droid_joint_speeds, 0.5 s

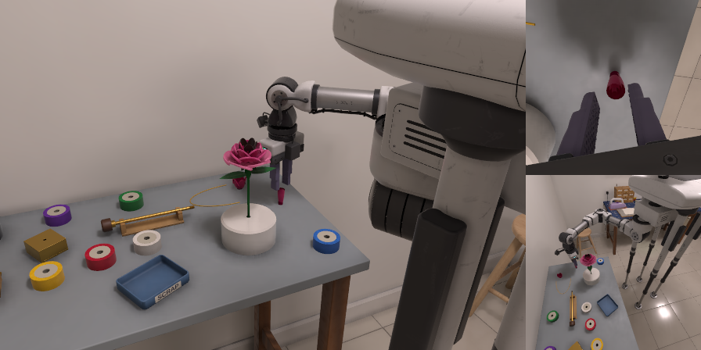R joints 74 92 -90 109 -88 90 -151, 690 -158 64, 0 0 -100, 11 -99 0, 29. Torso joints 599. Base. Camera -34 492 588, 69 -56 -46, -63 -78 1

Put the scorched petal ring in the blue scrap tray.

[-0.01, 0.26, 0.36, 0.07, 0.37, 0.23, 0.14, 0.57, 0.000, 0.000, 0.000, 0.000]
